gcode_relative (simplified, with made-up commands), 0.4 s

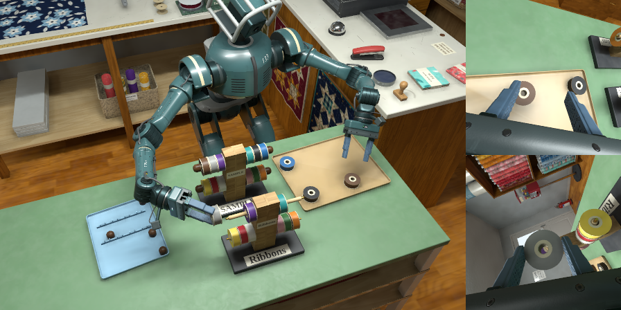R 661 -442 215, 75 65 -11, -18 3 -98, 56. L 622 135 135, 47 -46 -75, -45 -86 24, 69. Base. Camera 1320 -709 1219, -61 32 -73, 47 88 -1

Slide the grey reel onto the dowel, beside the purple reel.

T1 G91 G1 X19.5 Y11.3 Z-0.9 A-0.6 B0.2 C0.2 S49.4
